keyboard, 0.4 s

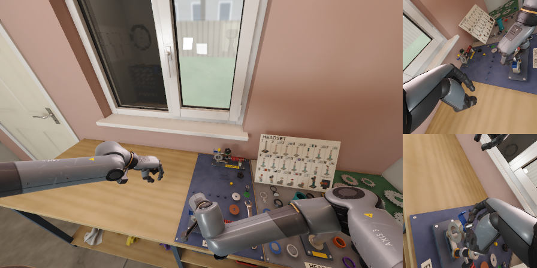R -12 619 280, 13 99 8, -44 -1 90, 5, tips 17 30 107, 25 60 109, 6 44 64, -13 42 56. L -201 498 366, 1 100 0, -78 1 -62, 3, tips 17 -32 123, 25 -60 125, 6 -44 75, -13 -40 66. Base. Camera 729, 0 58 81, 100 0 0

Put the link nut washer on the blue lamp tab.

R> z2 thumb -1 -8 3 index 0 8 3 middle 0 -1 0 ring 0 -1 0
